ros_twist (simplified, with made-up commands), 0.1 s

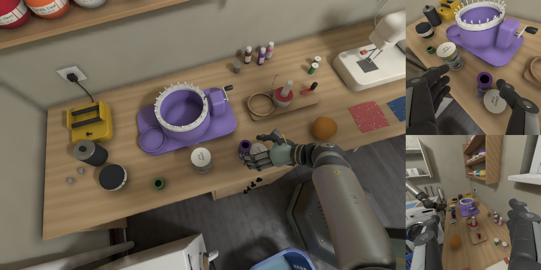R 517 -97 463, 30 95 -7, 95 -30 -1, 126, tips 0 -75 145, 23 74 147, 0 74 147, -23 74 147. L 390 547 166, 52 56 -64, 61 -77 -19, 89, tips 0 54 145, 23 -53 147, 0 -53 147, -23 -53 147. Camera 207 730 834, 39 -4 -92, -27 -96 -7

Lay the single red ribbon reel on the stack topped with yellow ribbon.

right_twist: {linear: {x: 0.005, y: 0.001, z: -0.002}, angular: {x: 0.00, y: 0.00, z: 0.00}}
right_gripper: {position: 0.126}
right_thumb: {thumb_x: 0.000, thumb_y: 0.000, thumb_z: 0.000}
right_index: {index_x: 0.000, index_y: 0.000, index_z: 0.000}
right_middle: {middle_x: 0.000, middle_y: 0.000, middle_z: 0.000}
right_ring: {ring_x: 0.000, ring_y: 0.000, ring_z: 0.000}
left_twist: {linear: {x: 0.020, y: -0.153, z: -0.079}, angular: {x: 0.12, y: -0.14, z: 0.27}}
left_gripper: {position: 0.092}
left_thumb: {thumb_x: 0.000, thumb_y: 0.000, thumb_z: 0.000}
left_index: {index_x: 0.000, index_y: 0.000, index_z: 0.000}
left_middle: {middle_x: 0.000, middle_y: 0.000, middle_z: 0.000}
left_ring: {ring_x: 0.000, ring_y: 0.000, ring_z: 0.000}
